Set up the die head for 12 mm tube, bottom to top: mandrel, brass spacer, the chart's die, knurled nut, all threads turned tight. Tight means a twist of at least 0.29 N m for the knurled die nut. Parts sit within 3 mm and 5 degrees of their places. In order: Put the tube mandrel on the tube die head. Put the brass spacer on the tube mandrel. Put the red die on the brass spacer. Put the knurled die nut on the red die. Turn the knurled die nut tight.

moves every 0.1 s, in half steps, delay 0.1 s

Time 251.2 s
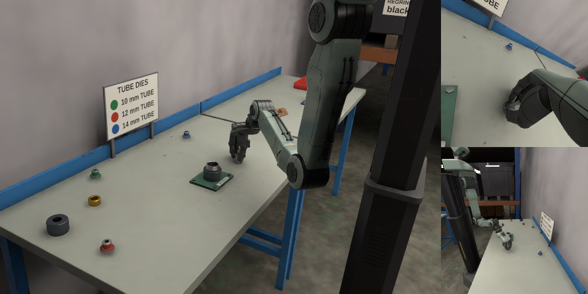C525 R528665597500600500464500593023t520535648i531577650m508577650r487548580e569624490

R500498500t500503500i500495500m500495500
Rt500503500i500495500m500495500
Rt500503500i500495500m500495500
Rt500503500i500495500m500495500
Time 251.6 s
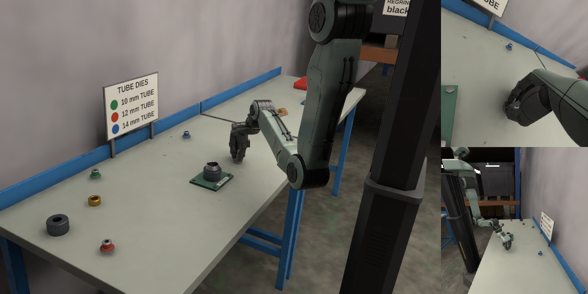C525 R528665597500600500464500593012t520540648i531571650m509571650r487548580e569624490

Rt500503500i500495500m500495500
Rt500503500i500495500m500495500
Rt499500500i500499500m500499500
Rt500504499i499499499m499499499r500500499
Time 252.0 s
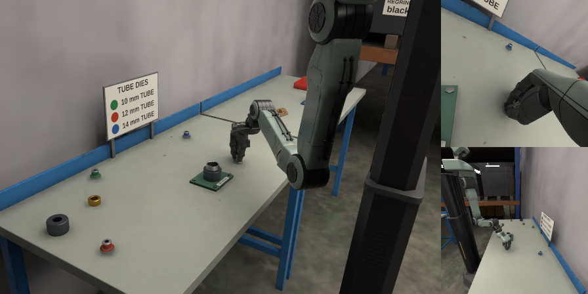C525 R528665597500600500464500593006t520541649i531566650m509566650r487548580e569624490

Rt501509497i499497498m499497498r500500496
hold
Rt501509498i499495499m500496498r500500496
R500498500r500500497
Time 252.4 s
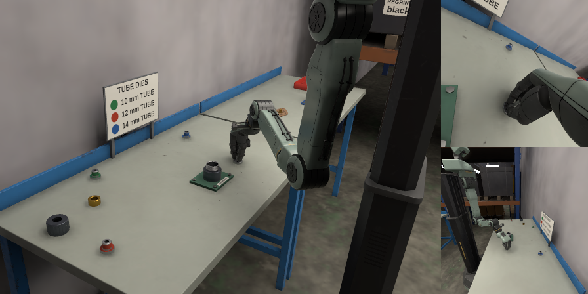C525 R528665597500600500464500593004t520543648i531567650m508566650r487548576e569624490

R500486500r500500497
R498472498i499495498r500501497
R491452484
R477438466500496500500r500501497
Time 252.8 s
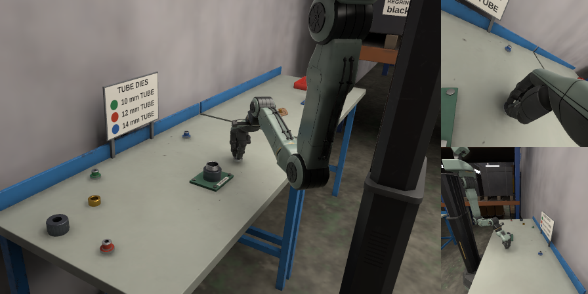C525 R528661596500600500464500593004t520543649i531566650m508566649r487549572e569624490

R463444445498492500500
R453458429498490500500r500501497
R449468420500488500500
R447472418500488502500
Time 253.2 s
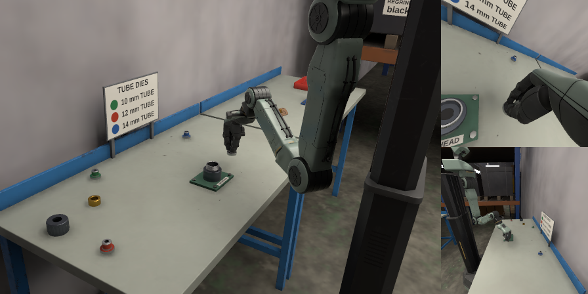C525 R519650584500600501459500591003t520543648i531567650m508566649r487550569e570624486

R447474420498488502500r500501499
R448478422498488500500
R453484431498490500500
R462492441498492502500
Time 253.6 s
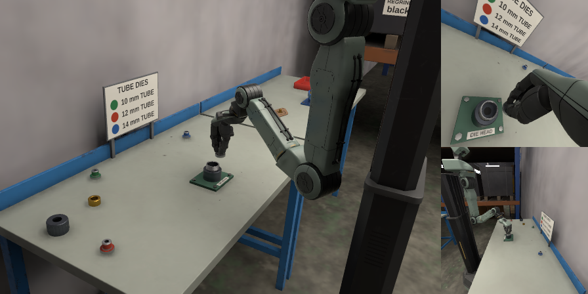C525 R508645566500600501451500587003t520543649i531566650m508566649r487551568e574624480

R472500461498494502500
R486506477
R493506491
hold
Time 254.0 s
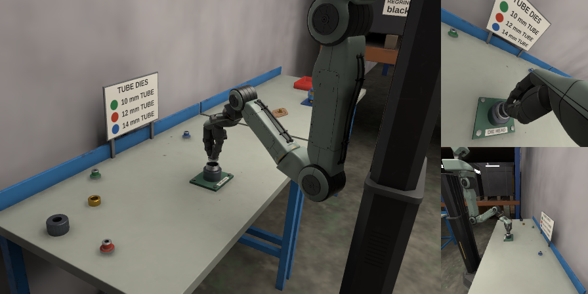C525 R503645558500600500448500585003t520543649i531566650m508566649r487551567e576624478

hold
hold
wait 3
R500512500
R498522500
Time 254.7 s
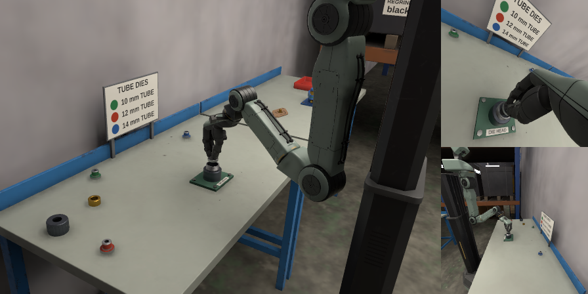C525 R503645558500600500448500585003t520543649i531566650m508566649r487551567e576624478

R498524498
R500520498
R502518500
R500518500m500498500
